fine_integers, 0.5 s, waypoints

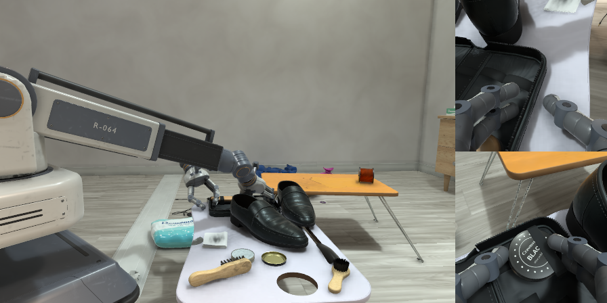R 783 -216 285, 74 19 -64, 29 -95 6, 45, tips 0 -31 145, 12 25 146, -12 37 147. L 622 -110 282, -21 -74 -64, -88 43 -21, 24, tips 0 21 146, 12 -20 146, -12 -20 146. Camera -79 -808 608, 75 65 -14, 66 -76 0
78340,-21620,28500,-27502,-4575,-12932,4544,0,-3133,14534,1152,2518,14585,-1151,3725,14704,62188,-11045,28209,11685,-21007,7990,2426,0,2124,14553,1151,-2017,14638,-1152,-2006,14625

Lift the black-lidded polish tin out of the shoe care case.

77836,-21006,28452,-25342,-8489,-12121,2736,0,-2062,14314,1151,2109,14500,-1151,2280,14478,62129,-10979,27714,11778,-20971,7805,2464,0,2161,14587,1152,-2029,14712,-1152,-1904,14824
